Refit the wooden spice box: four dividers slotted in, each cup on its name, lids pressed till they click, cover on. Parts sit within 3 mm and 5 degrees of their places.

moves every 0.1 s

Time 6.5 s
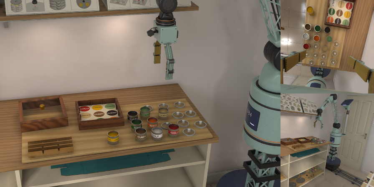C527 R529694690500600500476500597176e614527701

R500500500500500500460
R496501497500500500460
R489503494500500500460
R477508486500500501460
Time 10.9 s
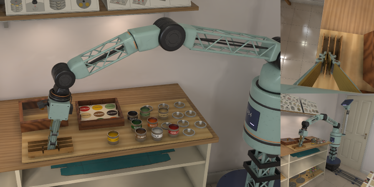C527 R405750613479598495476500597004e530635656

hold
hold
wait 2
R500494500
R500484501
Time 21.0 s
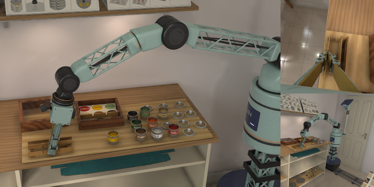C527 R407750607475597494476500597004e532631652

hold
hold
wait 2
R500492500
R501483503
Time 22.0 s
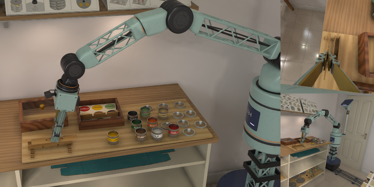C527 R411737616473596494476500597004e537612658

R529493558500501499500
R531495559
R531497559
R530498559501501498500
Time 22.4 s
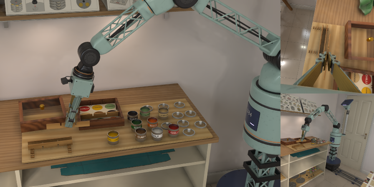C527 R423734640471595493477501597004e544591672

R529499559
R529498559
R529498559501501498500
R529498558501501499500
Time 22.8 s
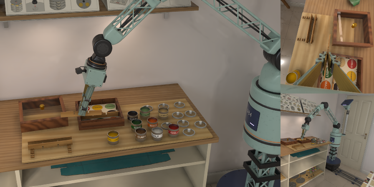C527 R434734661471595493478501597004e550578686

R529498558501501499500
R528500556
R524501549
R520504540501501498500
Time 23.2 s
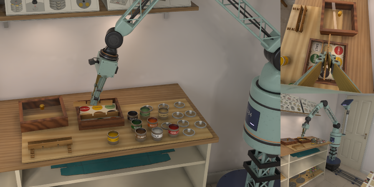C527 R447733688470595493479501598004e556570700

R512506526
R507507514
R503505505
R501503501501500500500
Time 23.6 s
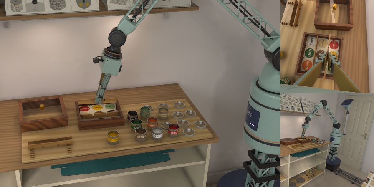C527 R451736695471595493479500598004e556569704

R500500500
hold
hold
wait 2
R499501500
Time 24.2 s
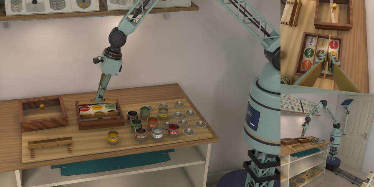C527 R451736695471595494479500598004e556569704

R499502500
R499503500
R500504500500500501500
R501505500
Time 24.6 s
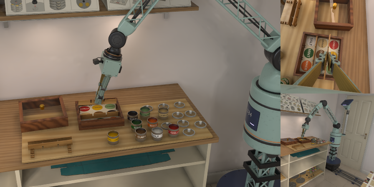C527 R450737695470595494479500598004e555570704

R502505500
R502504500
R501503500500500498500
R499504500500500497500
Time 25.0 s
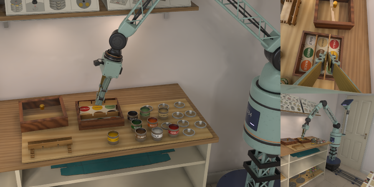C527 R451739695471596494479500598004e555570704

R498504500501500496500
R499505500501500497500
R499506500
R500506500
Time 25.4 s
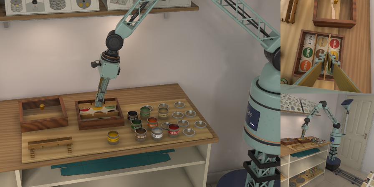C527 R450741695475597495479500598004e552573703

R500506500
R500505500
R499505500
R500505500
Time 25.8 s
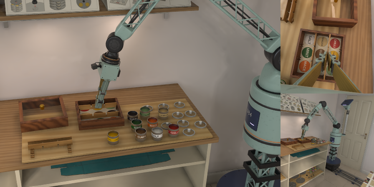C527 R450743695475597495479500598004e551574703

R500506500
R500507500
R500506500
R500505500
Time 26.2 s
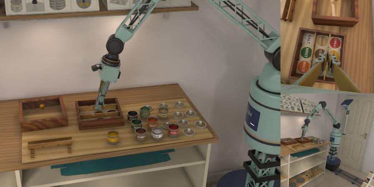C527 R450746695474596495479500598004e550576703

R500506500
R500504500
R500502500
hold
hold
R500500500
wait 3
R500500500500500500510
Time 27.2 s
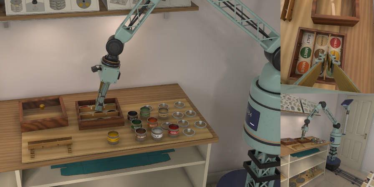C527 R450747695475597495479500598004e550576703

hold
hold
hold
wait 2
R500493500
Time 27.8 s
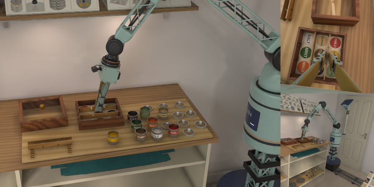C527 R450747695475597495479500598016e550576703

R500484499
R499470498
R496462495
R489466483500500499500
